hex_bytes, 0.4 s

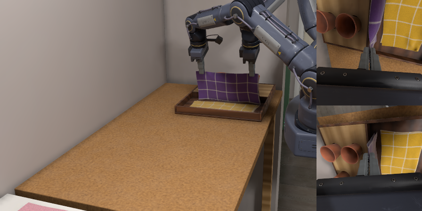R 368 402 1569, 12 95 27, -38 30 -88, 2. L 170 404 1653, 12 95 27, -37 30 -88, 2. Base. Camera 550, -1 32 95, 100 5 0

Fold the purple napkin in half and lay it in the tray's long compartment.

7FDACD9828767F97F9F3E7FBAC397587B803805F34800800800
